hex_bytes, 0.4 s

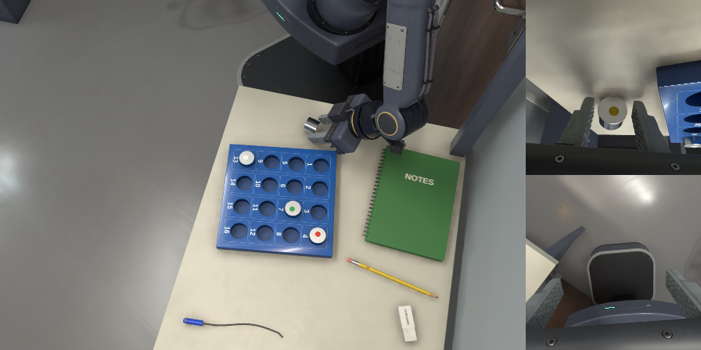R -241 675 748, 0 100 0, -51 0 86, 110. L 82 937 509, -56 76 32, -50 0 -87, 40. Camera 1758, -3 92 40, 100 4 0

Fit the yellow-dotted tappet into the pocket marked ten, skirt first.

8008008008008008000008038007F8800800800FFF
